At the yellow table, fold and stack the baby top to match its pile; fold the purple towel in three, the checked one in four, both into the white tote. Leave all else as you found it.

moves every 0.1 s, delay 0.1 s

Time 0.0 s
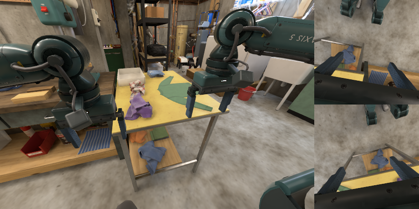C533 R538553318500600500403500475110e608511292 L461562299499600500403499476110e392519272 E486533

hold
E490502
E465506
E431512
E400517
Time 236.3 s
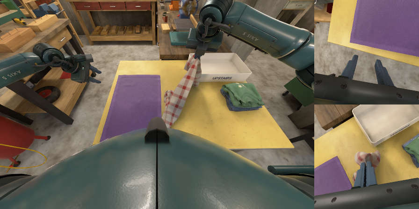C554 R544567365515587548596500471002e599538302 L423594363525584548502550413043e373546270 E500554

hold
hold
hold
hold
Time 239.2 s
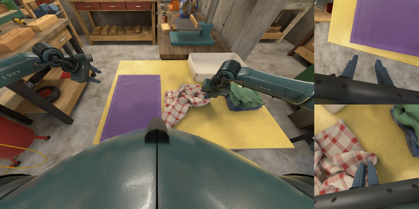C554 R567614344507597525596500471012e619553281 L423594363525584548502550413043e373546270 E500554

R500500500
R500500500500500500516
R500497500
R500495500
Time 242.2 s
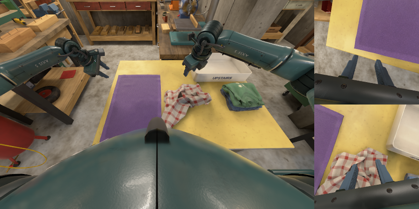C554 R538588366498593536581480556044e601545301 L428599379526587542502544410043e383549285 E500554

R481499514502484497500 L503503508499500500500
R481500514502484497500 L502503508499499500500
R480501515502484498500 L502503508499500500500
R480503515502484498500 L502502508499500501500
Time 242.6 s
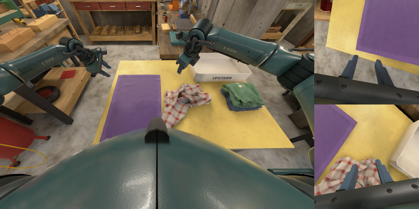C554 R529588373492592537561475575044e593544306 L429600383526588541502542409043e387550290 E500554

R480505515503484498500 L503502508499500500500
R479508515503484498500 L502502508499500500500
R478510515502484498500 L503503508499500500500
R478511516502484498500 L502503508499500500500
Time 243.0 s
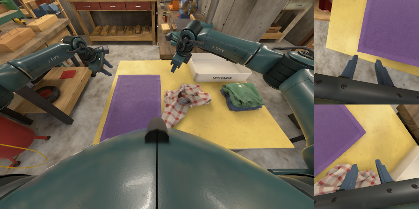C554 R521591379487591538543471585044e587545309 L431601386526588540502540409043e390550292 E500554

R479512517503484499500 L502502508499500500500
R478514517503483499500 L502502509499500500500
R477515517503483498500 L503502508499500500500
R477516517503484498500 L503502508
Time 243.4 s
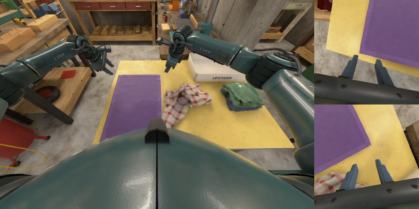C554 R511596386479590537520467592044e577547312 L432602389526589538502539408043e394551296 E500554

R478515516503485498500 L502502508499500500500
R483512513502488499500 L502502506
R488509509502491499500 L501501504
R494504504
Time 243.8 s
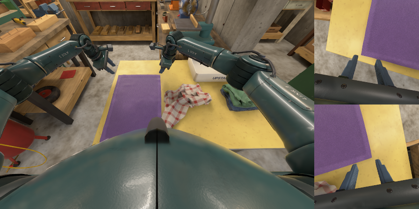C554 R502602392474590536500463593044e564550313 L433603392526589537502538407043e398551299 E500554

L500500501
hold
hold
R500500502499502502500 L501500501499497499500
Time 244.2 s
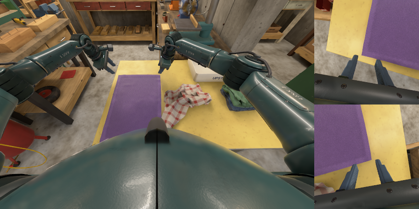C554 R501603393474590536498462593044e562551313 L433603393526589537502538407043e399551299 E500554

R500500503499505504500 L501500503499494497500
R499501505499510506500 L501500505498491494500
R499501507498513507500 L502501507498488492500
R498502507497514509500 L502502507498487491500
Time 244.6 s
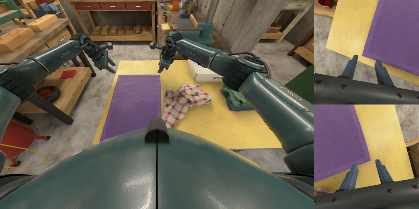C554 R501603395471588537511464593044e562551313 L433603394528588537514535407043e400551300 E500554

R498502506497514509500 L502503507497487491500
R499503506498514509500 L502503507497487491500
R498503507498514509500 L502503507498487491500
R499504506498514509500 L501504506498487491500
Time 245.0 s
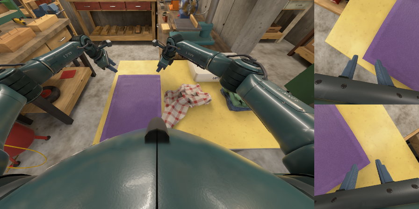C554 R500604398467585540538473589044e560553313 L434604398533585540539527412043e403553301 E500554

R498504506498514509500 L501505505498486491500
R500505505498514509500 L502505505498486491500
R499505504498514509500 L501505505498487491500
R500506504498515509500 L501506504497487491500
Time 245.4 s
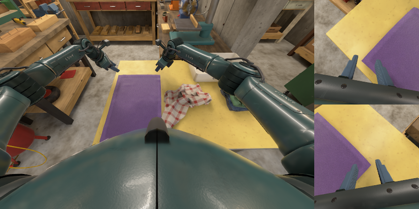C554 R500606400465582545559483579044e560556312 L435606400536582544560517421043e403556301 E500554

R500506504498514509500 L501507503497487491500
R499507504498514509500 L501507504498487491500
R499508503497514509500 L500507503498486491500
R499508502498514509500 L500508502498486491500
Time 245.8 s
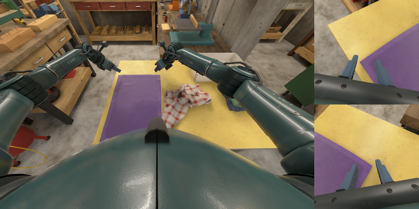C554 R499609402464579549574493566044e560558312 L435609401537579548574506433043e404558301 E500554

R500509502498514509500 L500509502498487492500
R501511501498512507500 L501511501498490493500
R500512501498509506500 L500514500498493495500
R499518500 L500518500499496498500
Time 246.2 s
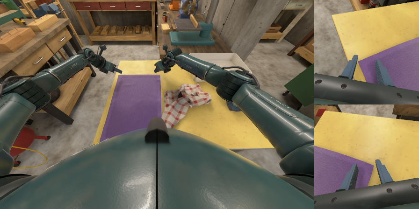C554 R500613402464577553586505551044e561561311 L435614402538577552585494447043e404560299 E500554

R500523500500501501500 L500521500
R501521500 L500519500
R500514499 L499513500
R500507500 L500508500
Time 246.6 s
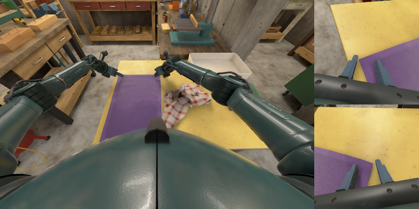C554 R500622402464576553587507549044e558565310 L435622402537577552586493449043e406564300 E500554

R500504500 L501504500
hold
L500502500500500500500
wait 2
R499502499500500500494 L501502499500500500495
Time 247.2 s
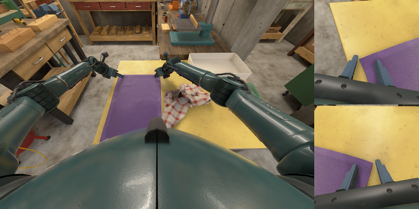C554 R499623403464576554587507549044e557565310 L435623402538576553586493449043e407565300 E500554

R497502499500500500488 L502502498500500500489
R497502498 L503502498
R496502498500500499482 L502503498499500501490
R497502498 L503503498
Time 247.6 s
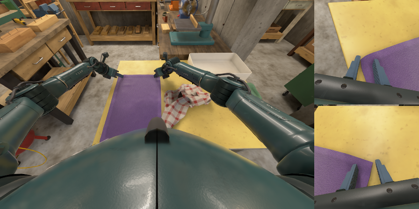C554 R498623402463576554587507549039e557566309 L436623402538576553586493449028e407565299 E500554

R498502499499500499490 L502503498500500500494
R498503499499500500490 L503503498
R497503498500500500490 L502503498500500501494
R498503498500500499496 L503504498
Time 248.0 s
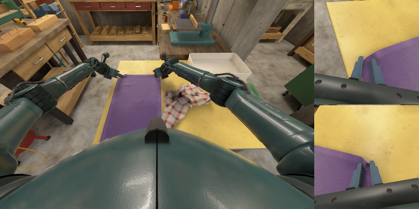C554 R497622401463576554587508549015e556566310 L438623401538576553586493449014e406565299 E500554

R498503498500500499493 L502504498499500500494
R497503498499500499494 L503504497499501500494
R498504498 L502504497
hold
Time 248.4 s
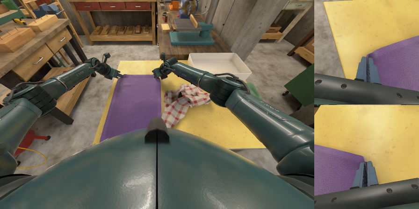C554 R496622401464576554587507549006e556566310 L439622400538576553585493449004e405565299 E500554

R499504499
hold
hold
R499498499500499499500 L500498498500501501500
R499491498501497498500 L500491497500502502500
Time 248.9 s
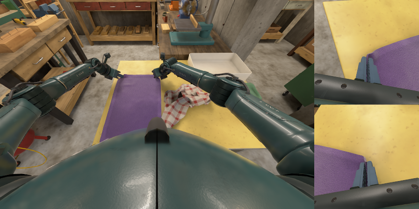C554 R495622401464576554587507549006e556566310 L439622400538576553585493449004e405565298 E500554

R500481496502495497500 L501481496502504503500
R500472494503493496500 L501472494503506504500
R500471491504492495500 L501471491504508505500e482483494
R499472488505491494500 L501473488505509506500
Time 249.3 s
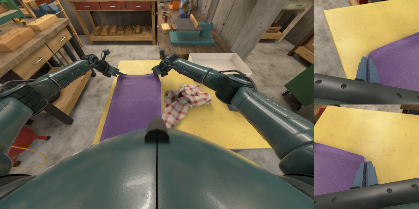C554 R495615399463576554584502555006e561563310 L439615398538576553583498444004e400562296 E500554

R499474483505490494500 L501474483505510506500
R500475479505489493500 L501475479505511506500
R500478477505488493500 L502478477505511507500
R499482476506488493500 L502482475506511507500
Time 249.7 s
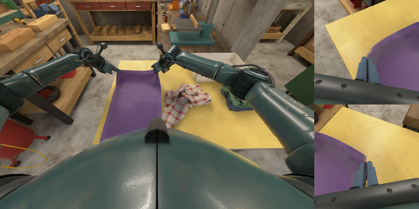C554 R495602390463575554573487568006e574557310 L440602390538576553572512431004e389555290 E500554

R499486474506489493500 L502486473506511506500
R499490472505489493500 L501490472506511507500
R499492470505488493500 L501492471505511507500
R500494469506488493500 L502494469505511507500
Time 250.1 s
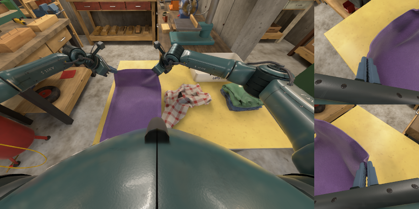C554 R495597378461575554558474577006e582554309 L440597378539575554557526423004e381551281 E500554

R500496469506488493500 L502496469506511507500
R500499470505488493500 L501498470506511507500
R500503471505488493500 L501503471505511506500
R500509471505489493500 L501509471505511506500
